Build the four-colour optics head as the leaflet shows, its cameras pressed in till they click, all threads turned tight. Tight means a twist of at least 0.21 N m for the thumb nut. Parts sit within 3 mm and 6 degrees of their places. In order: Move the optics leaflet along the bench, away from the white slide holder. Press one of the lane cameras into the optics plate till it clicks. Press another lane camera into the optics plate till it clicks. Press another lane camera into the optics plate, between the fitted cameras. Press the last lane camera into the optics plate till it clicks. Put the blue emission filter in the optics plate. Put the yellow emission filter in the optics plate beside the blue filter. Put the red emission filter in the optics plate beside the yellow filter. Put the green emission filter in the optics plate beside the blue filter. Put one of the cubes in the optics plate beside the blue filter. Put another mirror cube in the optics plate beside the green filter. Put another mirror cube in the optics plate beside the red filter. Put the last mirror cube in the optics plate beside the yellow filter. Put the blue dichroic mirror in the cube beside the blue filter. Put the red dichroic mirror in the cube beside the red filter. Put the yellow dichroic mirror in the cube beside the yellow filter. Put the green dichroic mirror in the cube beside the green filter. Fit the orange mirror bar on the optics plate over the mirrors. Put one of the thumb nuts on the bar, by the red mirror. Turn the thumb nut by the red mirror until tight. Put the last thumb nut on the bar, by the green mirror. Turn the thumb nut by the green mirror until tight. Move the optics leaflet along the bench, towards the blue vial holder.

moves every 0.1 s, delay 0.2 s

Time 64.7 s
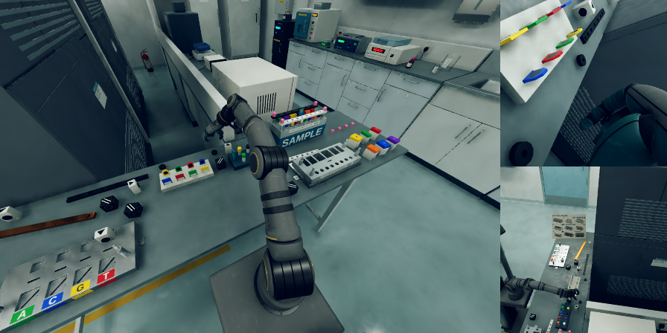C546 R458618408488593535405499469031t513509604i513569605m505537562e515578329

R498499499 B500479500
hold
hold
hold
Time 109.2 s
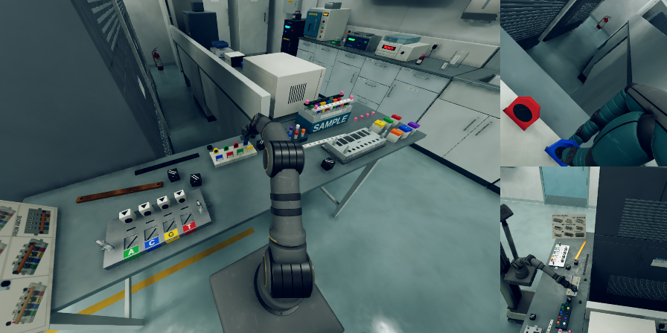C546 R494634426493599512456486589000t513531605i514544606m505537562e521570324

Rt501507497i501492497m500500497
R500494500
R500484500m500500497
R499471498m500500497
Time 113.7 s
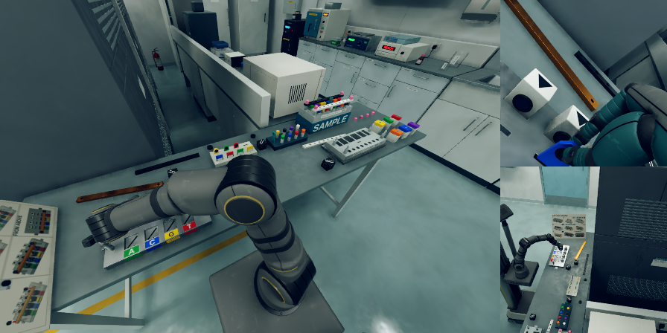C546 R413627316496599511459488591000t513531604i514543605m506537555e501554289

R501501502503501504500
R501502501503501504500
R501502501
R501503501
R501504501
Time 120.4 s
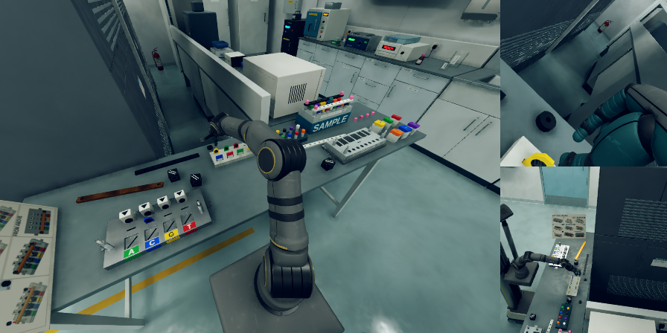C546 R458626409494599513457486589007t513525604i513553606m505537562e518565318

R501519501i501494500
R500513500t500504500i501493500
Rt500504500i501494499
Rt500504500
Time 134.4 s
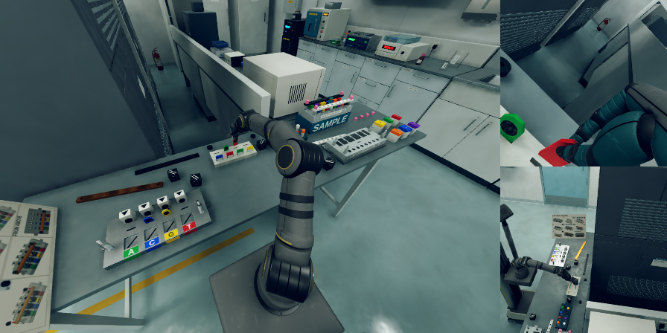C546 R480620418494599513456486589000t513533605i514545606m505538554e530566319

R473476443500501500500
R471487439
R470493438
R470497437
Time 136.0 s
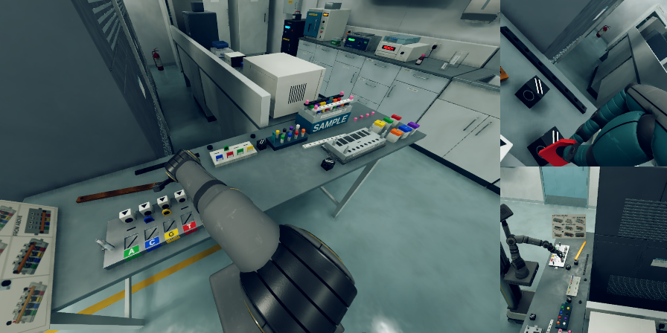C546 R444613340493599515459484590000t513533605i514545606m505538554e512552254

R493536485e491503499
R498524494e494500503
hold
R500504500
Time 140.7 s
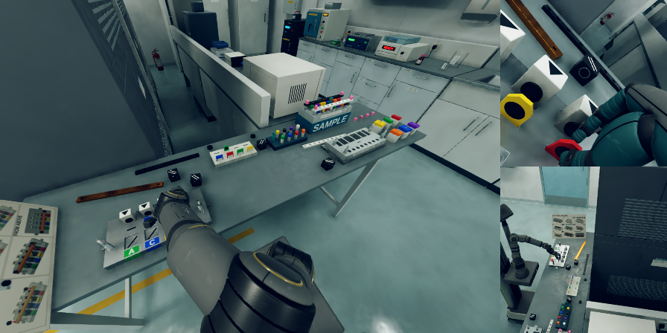C546 R440633330497599512462488592005t513527605i513552606m505537557e504555253

hold
Rt499500500
Rm500501502
hold
hold
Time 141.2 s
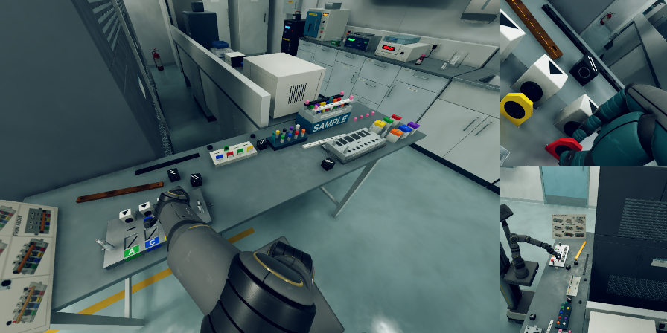C546 R440633330497599512462488592005t513527605i513552606m506537562e504555253

R501490501
R501479503
R504468512
R509465524500499500500
R515469541
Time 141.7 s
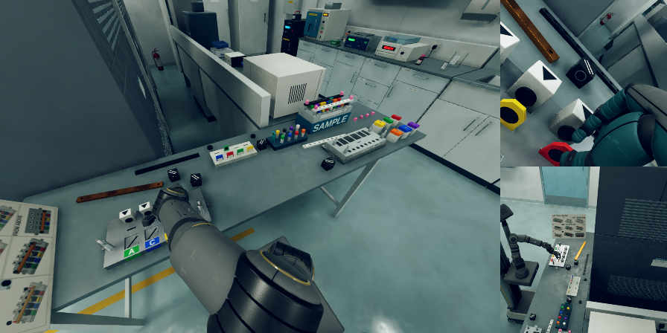C546 R440628331497599512462488592005t512527605i513552606m506537562e507554254

R520477554500499501500t500499500i499501500
R524485562500499501500t500498500
R525492565
R525495566501499500500
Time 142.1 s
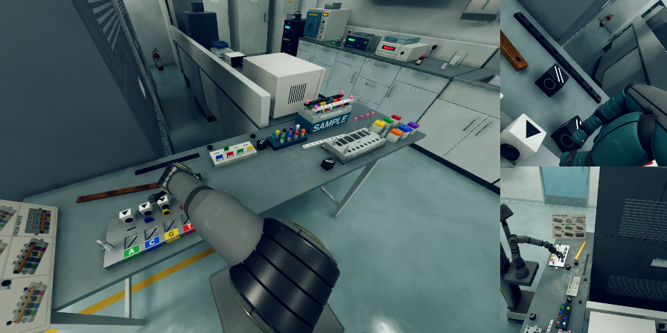C546 R445619346497599511461488591006t512526605i513553606m506537562e511550265

R524496567501499501500e539501575
R524496568501498502500i500501499e541509573
R524499567e531515563
R525503566e525520557
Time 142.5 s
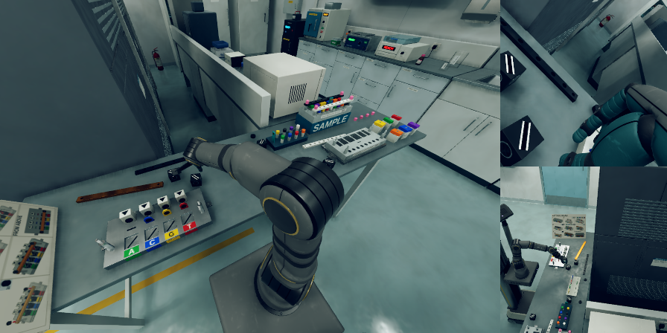C546 R453617367495599511460488591007t512525605i513553606m506537562e522549288

R525502566501499500500
R525502566
R524503566501499501500
R524506565501499501500
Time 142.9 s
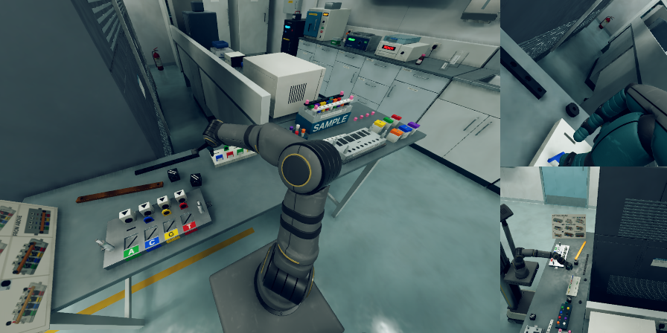C546 R462618392495599511458488590007t512525605i513554605m506537563e529557307

R523509561
R519512549501499501500
R514514535
R507510519
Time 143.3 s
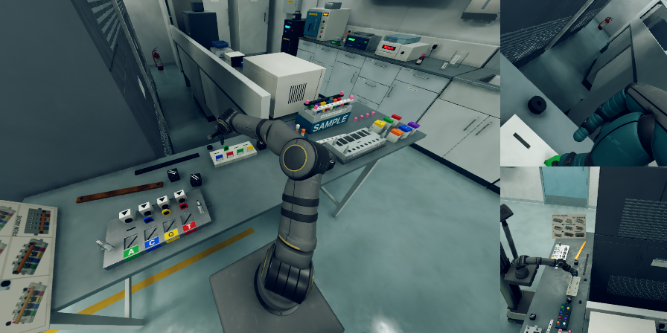C546 R468621411494599511457487590007t512525605i513554605m506537563e532568320

R503505509
R501501503
hold
hold
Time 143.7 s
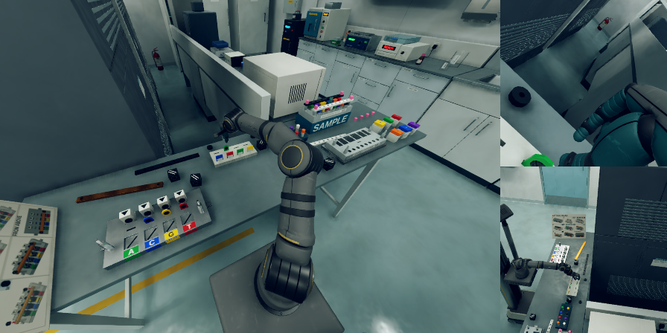C546 R470623415494599512457487589007t512525605i513554605m506537563e532571324

hold
hold
R499499499
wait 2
R500499500
hold
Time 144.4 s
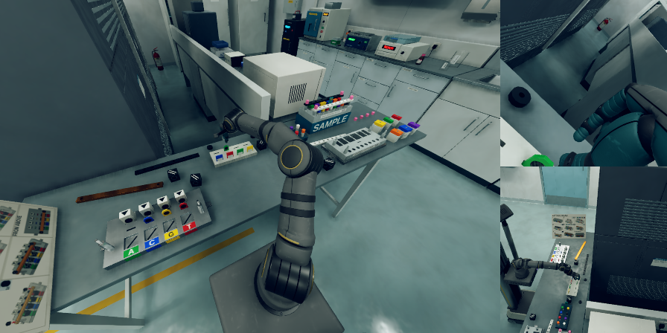C546 R469623415494599512457486589007t512525605i513554605m506537563e532571324

hold
R500507500
R500515500501499500500
R500521499e502504504
R500522500t500504500i500499501
R500521500t500506500i500496501
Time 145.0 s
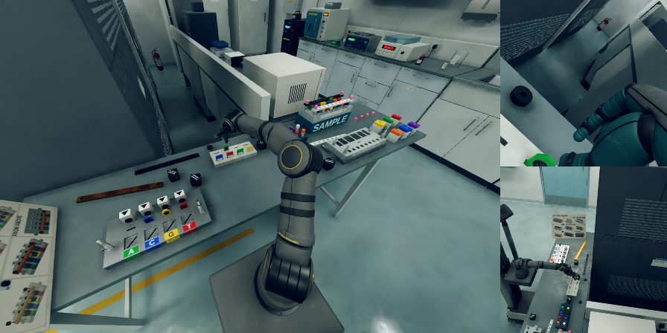C546 R469627415494599513457486589007t512525605i513554605m506537563e532572324

R500518500
R500512499t500506500i501493500
Rt500506499i501492499
Rt500506500i501492499
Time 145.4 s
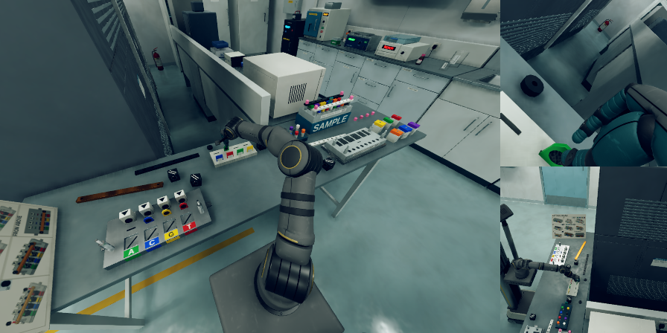C546 R469633414494599513456486589000t512531605i513550606m506537563e532573325

Rt501503499i501496499
Rt501507497i501493497m500500498
Ri501492497m500500497
Rt500509497i501491497
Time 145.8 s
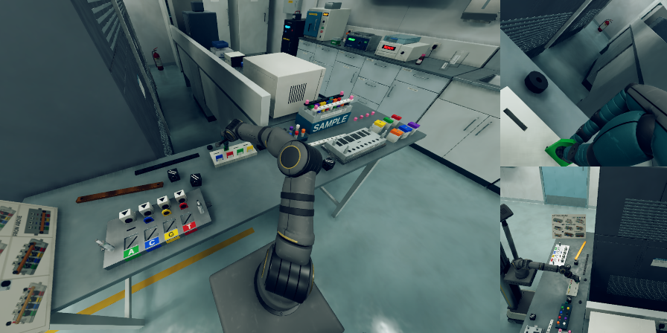C546 R469634414494599513456486589000t513533605i514546606m506537563e532573325

R500498501t501509498m500500497
R500489501m500500497
R500477500
R498462496
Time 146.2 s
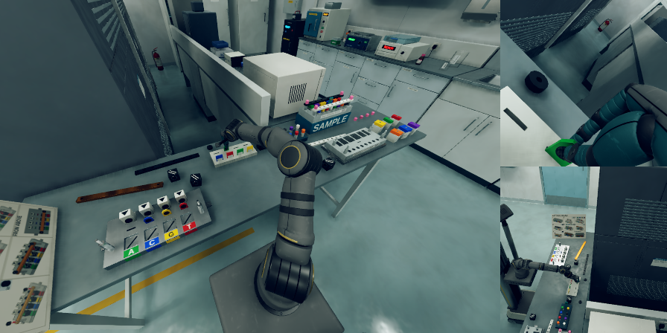C546 R469633414494599513456486589000t512533605i514545606m506537559e532573325

R494453490t501508497m500500497
R484451478
R476455465e493476477
R468466453500501500500e490473472
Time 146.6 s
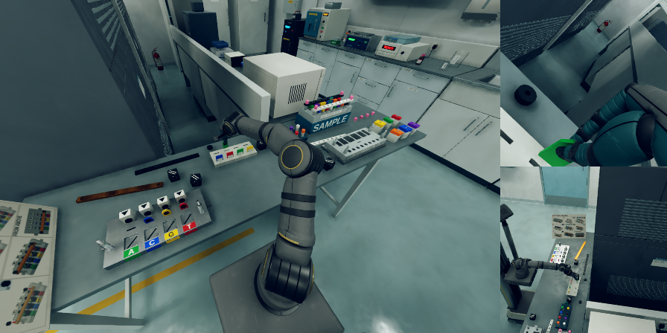C546 R468621413494599513456485589000t512534605i514546606m506537556e532569321

R464477446
R461487443
R460493442
R460497441
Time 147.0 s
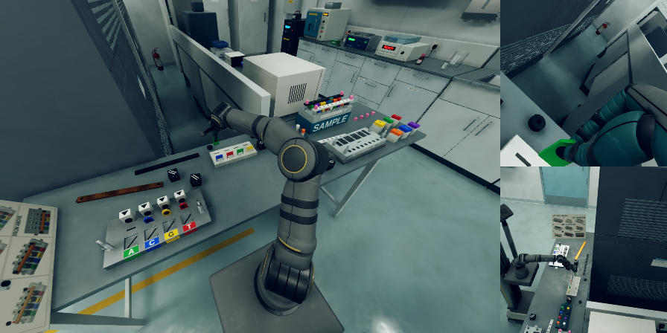C546 R458610397494599514457485589000t512533605i514545606m506537555e528559311

R460499441
R460500441e483488474
R460500441499501500500e484491478
R461500441e485494482
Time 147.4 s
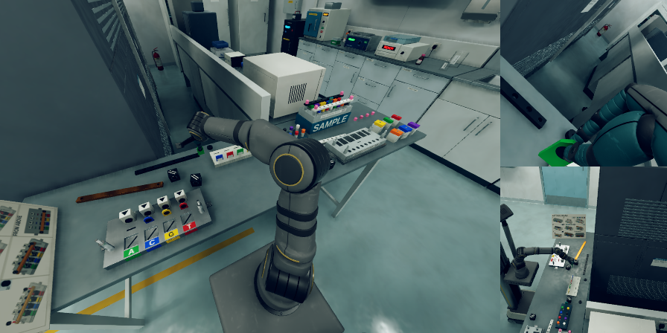C546 R445609378494599514457485589000t512533605i514545606m506537555e522553300

R460500441
R460500441
R460500441
R460499442
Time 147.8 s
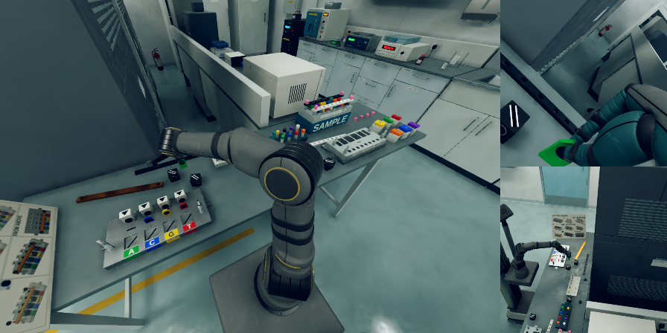C546 R430609355494599513458485590000t512533605i514545606m506537555e517552295

R460500442
R460501442
R461504442500501500500
R461509442e465515511
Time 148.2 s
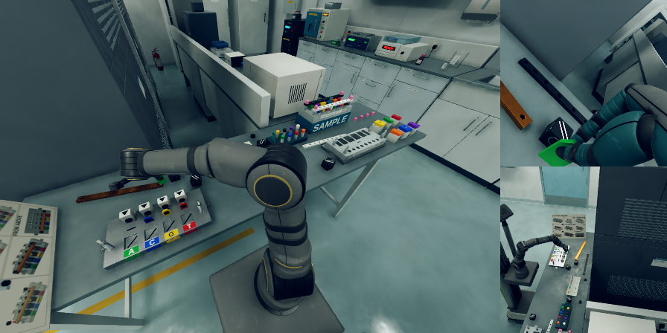C546 R419609338494599513458485590000t512533605i514545606m506537555e510553295

R463516444
R466527449
R472537457
R481540471
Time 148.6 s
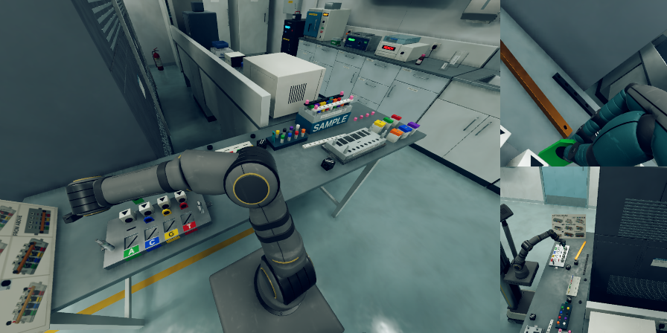C546 R405614316494599513459485590000t512533605i514545606m506537555e498558298

R490537485
R497524495
hold
R501504500
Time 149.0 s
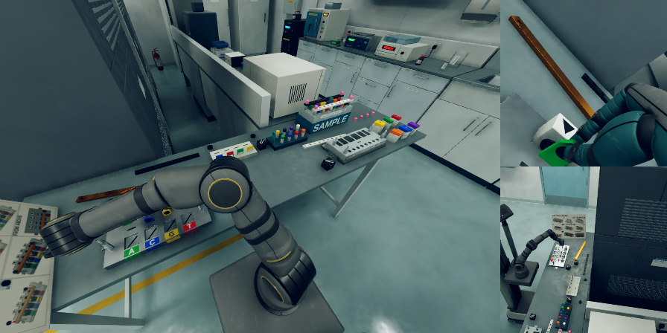C546 R400625309494599513459485590000t512533605i514545606m506537555e490563298

hold
hold
R501499501
hold
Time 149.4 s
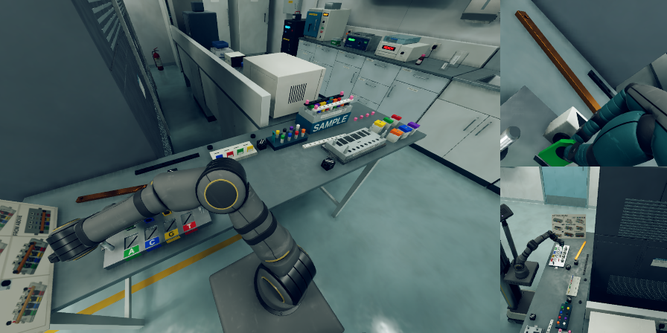C546 R400627309494599513459485590000t512533605i514545606m506537555e489563298

hold
R502499502
hold
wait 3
R500499501500501500500
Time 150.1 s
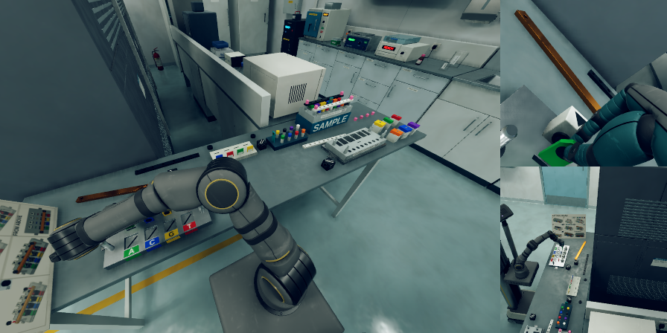C546 R400627309494599513459485590000t512533605i514545606m506537555e490563298

R500500500499503500500
R500501500498503500500
R501502500
R501502501
R501503501
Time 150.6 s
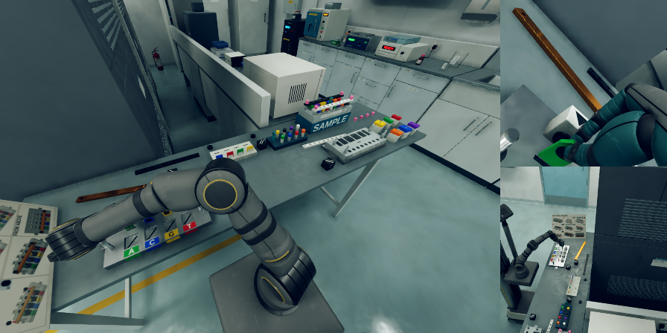C546 R400628309495599512461487591000t512533605i514545606m506537555e489563298

R501504501
R501504500
R501504500
R501505501
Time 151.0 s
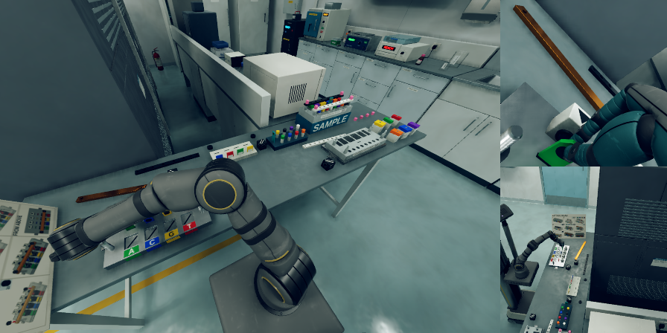C546 R400629309494599512461487591000t512533605i514545606m506537555e489564299

R500506501
R501506501
R501506501
R501506501
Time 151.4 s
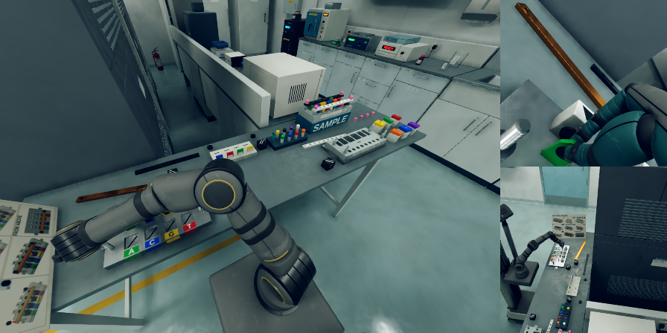C546 R400631309494599512461487591000t512533605i514545606m506537555e488564299

R501505501
hold
hold
hold
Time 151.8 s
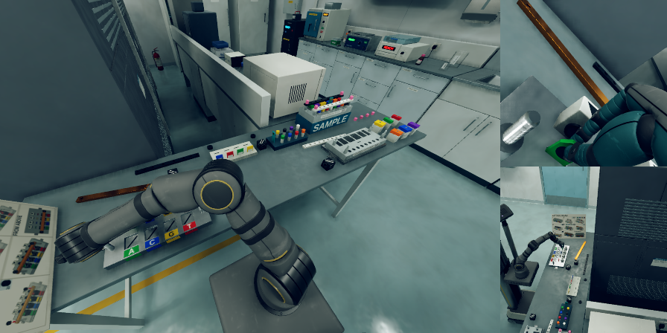C546 R400633309494599512461487591000t512534605i514545606m506537555e487565299

R500499501t501504499i501496499
Rt500499500i500499500
Ri500501500
R501499500t500498500i500501500
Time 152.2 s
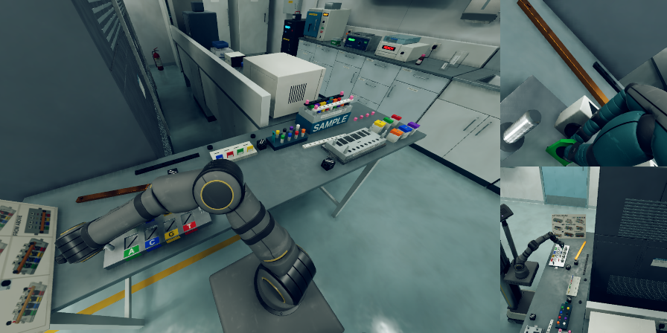C546 R400633309495599512461487591000t512532605i514546606m506537555e487565299

Rt500498500i500502500
Rt500497500i499503500
R501499501t500495499i499506499m500500502
Ri499505499
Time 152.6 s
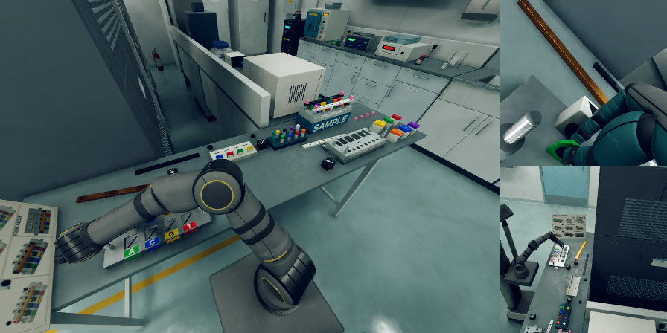C546 R400633309494599512461487591000t512530605i513548606m506537555e488565299

Rt501497500m500499506
Ri500501500
R501494501m500500504e500501503
R501485501
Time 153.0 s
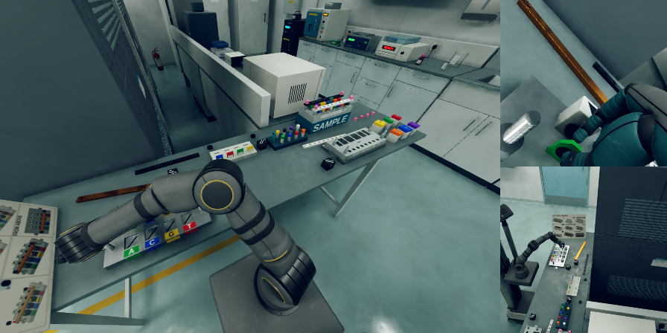C546 R400633309494599512461487591005t513526604i513552605m506536560e488565299

R502478506m500500502
R504474516499499499500
R508477530498499499500
R513481546497498499500
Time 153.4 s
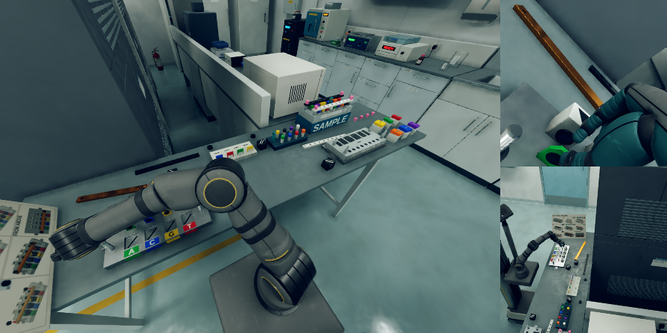C546 R400627310495599512461487591005t513526605i513552605m506536562e490564300

R516487558497498499500
R518492564497498498500
R518495566497498498500t500495500i500505500
R518498566497498498500t500489500i500511500e516506523
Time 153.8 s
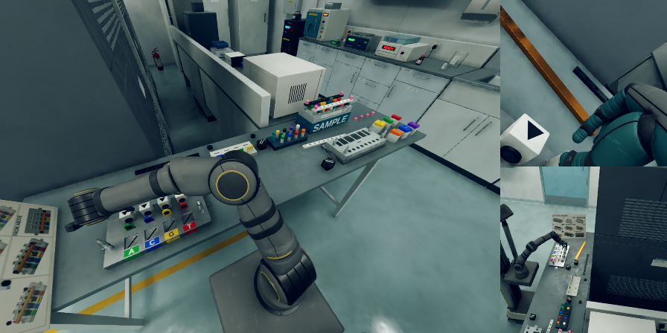C546 R404622327496600508459491591005t513526605i513552605m506536562e496561303

R518499567497497499500t500484500i500516500
R518501567496497499500t500484500i500516500
R518502566496497499500
R517504564497498498500
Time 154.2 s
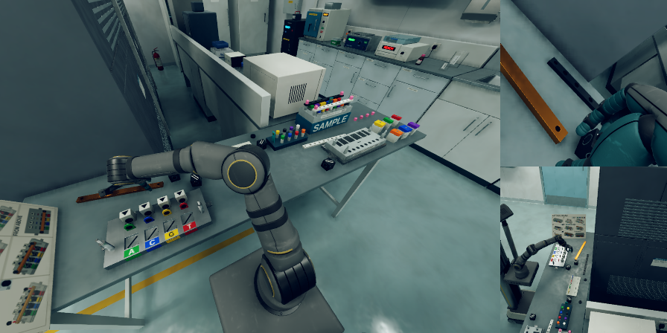C546 R410622349498600504456495590026t513513605i513566606m506536562e501564311

R515507557498498499500
R512511544498499499500
R509511529
R505507515
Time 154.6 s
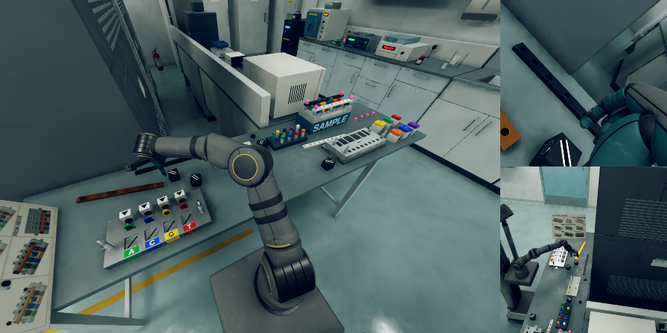C546 R414624368500600501454500589034t513507605i513572605m506536562e502570318

hold
hold
hold
hold
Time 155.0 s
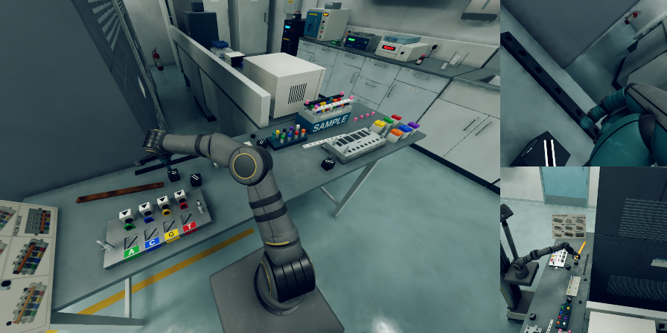C546 R415626371500600500454500589035t513506605i513572605m506536562e502571320

hold
hold
R500500499
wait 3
R501507500
R501515500500502500500
R501522500e499506505
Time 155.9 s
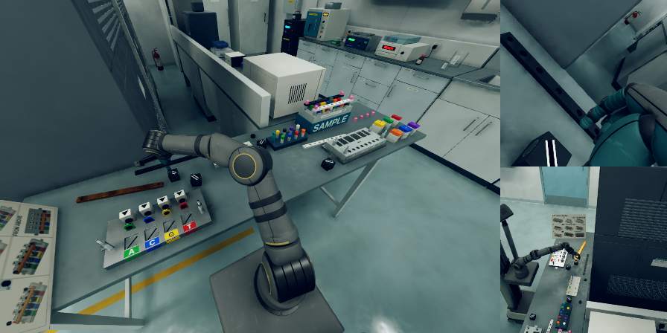C546 R415626371500600500454500589035t513506605i513572605m506536562e502571320

R501523500500502500500t500502500i500497500
R501522501t500504500i500495500
R501519500
R501512500t500504500i500495500
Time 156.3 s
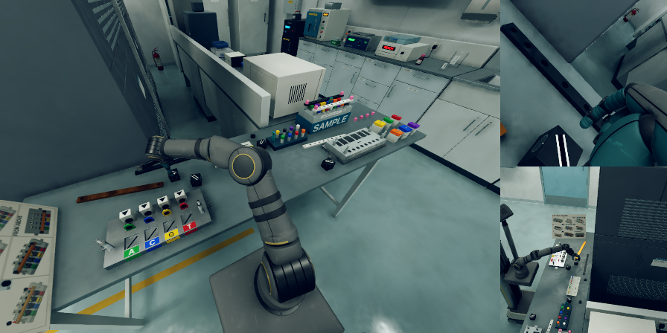C546 R415634371500600500456500590032t513508605i513569605m506536562e502573321

R501506500t500504500i500495500
Ri500495500
Rt500504500i500495500
Rt500504500i500498500
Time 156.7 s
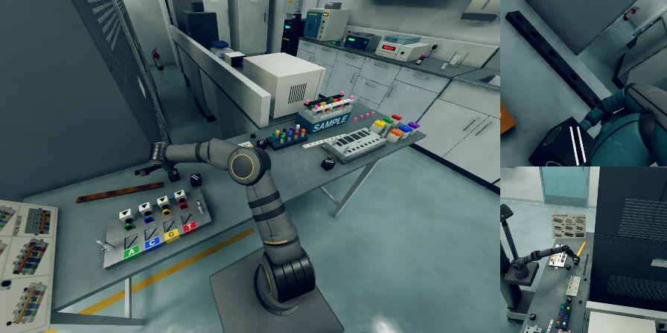C546 R415637371500600500456500590026t513512605i513565605m506536562e501574321

Rt500501500
Rt500507499i500493499m500500499
Rt500513498i501486497m500500497
R501494500500499500500t501516497i502483496
R501484500500497500500m500500497
R501470499500493500500t501518496i502482496m500500497
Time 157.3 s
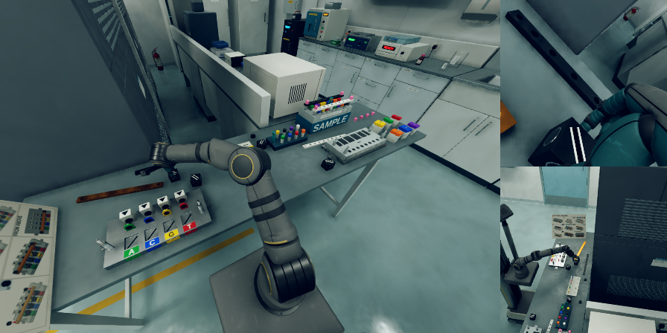C546 R415637371500600500456500590022t513514605i513562605m506536560e502574321

R501458498500487500500
R501450495500481500500m500500497
R501446491500478500500e517494500
R501445485500476500500
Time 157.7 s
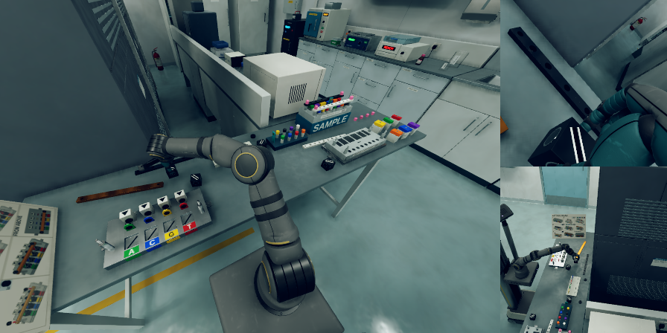C546 R416623370501600500442500582021t513515604i512562605m506536557e505571320

R501446480500476500500t501517497m500500497
R501450472500476500500
R501456465499476500500
R502465457499476500500
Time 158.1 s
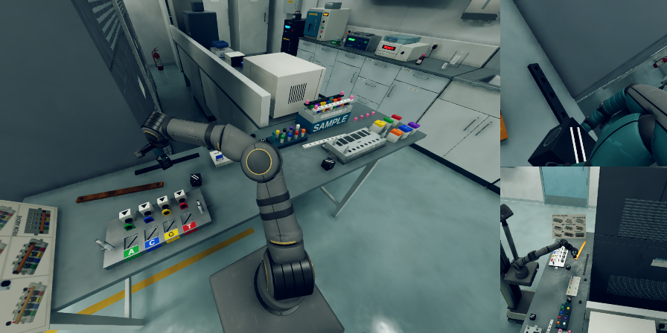C546 R416607364500600501424500566022t513514605i512561605m506536554e510568320

R502472451499476500500m500501499e517493496
R502481447500476500500
R502488445500475500500
R502495444500475500500
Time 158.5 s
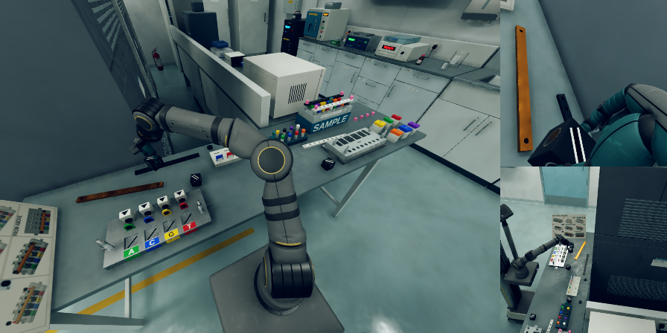C546 R416597347500600501408500539022t513514605i512561605m506537553e515565318

R502500443499476500500
R502506443499476500500
R502512444499476500500e508506508
R502520448499476500500
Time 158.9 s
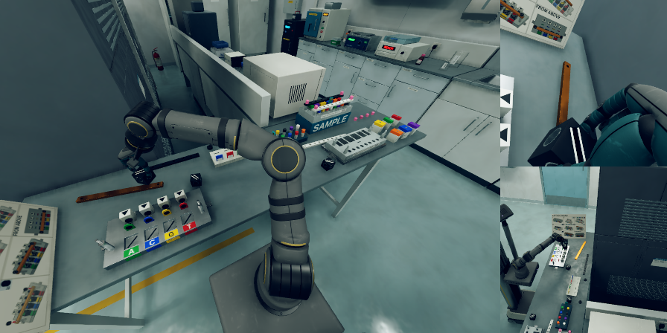C546 R417597328500600501401500512022t513514605i512561605m506537553e520564318

R502527452499476500500
R501535458499476500500
R501543465500476499500
R501548474500476500500
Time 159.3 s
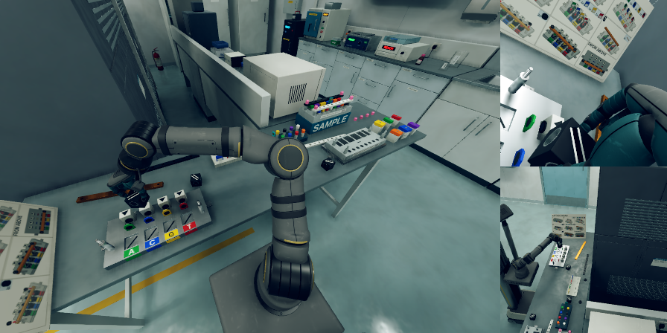C546 R418605314500600501401500488022t513514605i512561605m506537553e521568322

R501551482500476500500
R501548490499479500500e492531522
R501541494499484500500e492528518
R501529498500490500500
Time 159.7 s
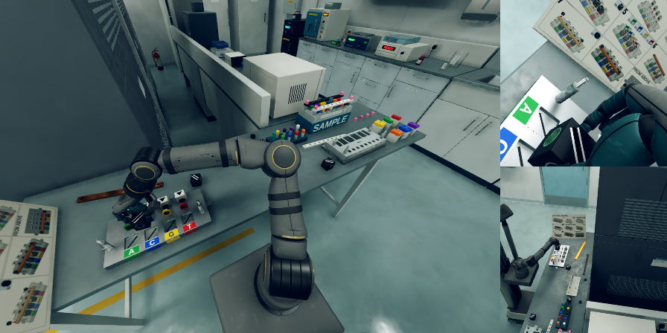C546 R418623306500600501409500459022t513514605i512561605m506537553e519576328

R501516499
R501506500500498500500
hold
hold
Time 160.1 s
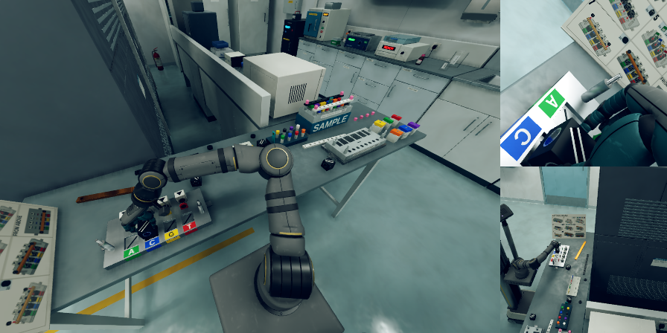C546 R418629305499600501411500453022t513514605i512561605m506537553e518581331

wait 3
R500499501
hold
hold
R501499501
hold
hold
R501500501500499500500t500517496m500501500
R501502500500498501500
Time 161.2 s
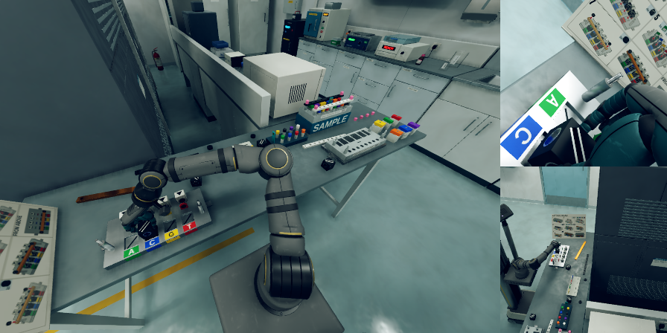C546 R418629306500600501411500453022t513514605i512561605m506537553e518581331

R502503500
R502504500
R501503501
R500503501
